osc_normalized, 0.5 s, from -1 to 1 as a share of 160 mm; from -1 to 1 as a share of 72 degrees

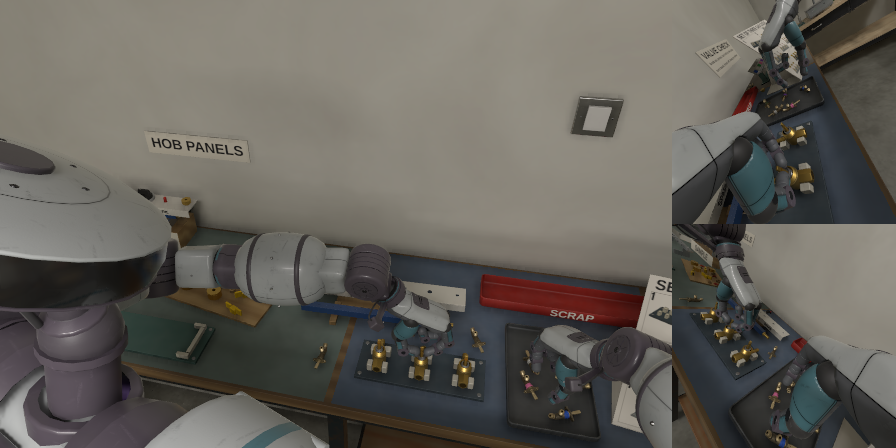R 689 -323 98, 3 12 -99, 70 70 11, 28, tips 21 24 153, 22 91 155, 9 54 93. L 657 -85 53, 1 0 -100, -63 77 0, 1, tips 24 -39 132, 28 -66 135, 9 -55 90. Base. Camera -62 -386 954, 66 47 -59, 56 -83 -3

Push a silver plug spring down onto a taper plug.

[0.000, 0.000, 0.000, 0.000, 0.000, 0.000, 0.54, 0.000, 0.000, 0.000, 0.000, 0.000, 0.000, 0.000, 0.000, 0.000, 0.000, 0.000, 0.000, 0.000, 0.000, 0.000, 1.00, -0.003, -0.003, 0.003, -0.002, 0.015, 0.000, 0.001, -0.001, -0.037, 0.000, 0.000, 0.000]
